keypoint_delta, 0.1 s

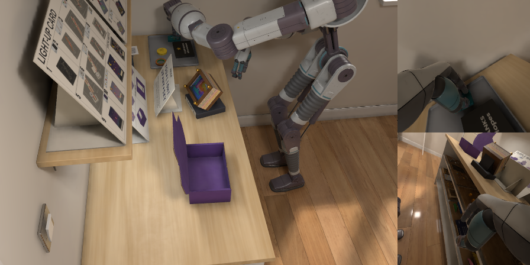R 238 1331 1782, -1 100 -1, -52 -1 -85, 43, tips 22 26 153, 30 90 155, 5 90 155. L -108 1227 1988, 1 100 0, 12 0 -99, 13, tips 21 -41 153, 30 -74 155, 6 -75 154. Base. Camera 2063, 1 71 71, 100 -1 0

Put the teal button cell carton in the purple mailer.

R499500500498501497503501504t500500500i500500500m500500500 L496503499500501505501501496t500500500i500500499m500501500 B500500500
